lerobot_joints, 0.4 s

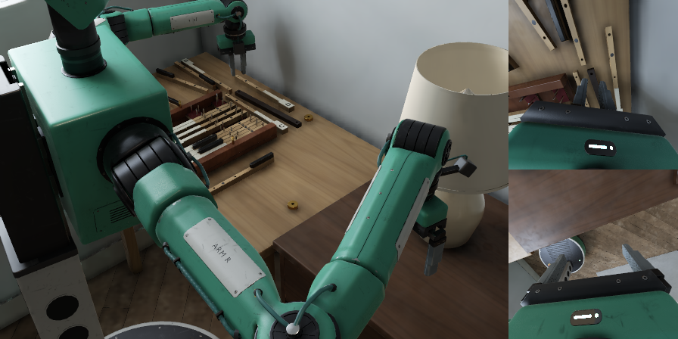R joints 18 88 -6 120 -85 102 -149, 416 -479 1058, 0 0 -100, 0 -100 0, 110. L joints 56 60 -56 75 -106 89 -94, 623 542 867, -1 -1 -100, 97 -24 0, 22. Torso joints 639. Base. Camera -146 -1037 1824, 36 71 -61, 87 -49 -5
{"right_j1.pos": 18.4, "right_j2.pos": 88.1, "right_j3.pos": -5.9, "right_j4.pos": 120.4, "right_j5.pos": -85.2, "right_j6.pos": 101.6, "right_j7.pos": -148.7, "right_grip.pos": 100, "left_j1.pos": 55.7, "left_j2.pos": 59.9, "left_j3.pos": -55.7, "left_j4.pos": 74.7, "left_j5.pos": -106.4, "left_j6.pos": 89.3, "left_j7.pos": -94.2, "left_grip.pos": 20, "t1.pos": 639.4, "forward.pos": 0.0, "left.pos": 0.0, "turn_left.pos": 0.0}

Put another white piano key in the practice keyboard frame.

{"right_j1.pos": 18.1, "right_j2.pos": 88.6, "right_j3.pos": -5.8, "right_j4.pos": 120.5, "right_j5.pos": -84.9, "right_j6.pos": 101.2, "right_j7.pos": -148.7, "right_grip.pos": 100, "left_j1.pos": 59.4, "left_j2.pos": 52.3, "left_j3.pos": -55.5, "left_j4.pos": 57.3, "left_j5.pos": -110.3, "left_j6.pos": 87.7, "left_j7.pos": -81.0, "left_grip.pos": 20, "t1.pos": 639.4, "forward.pos": 0.0, "left.pos": 0.0, "turn_left.pos": 0.0}
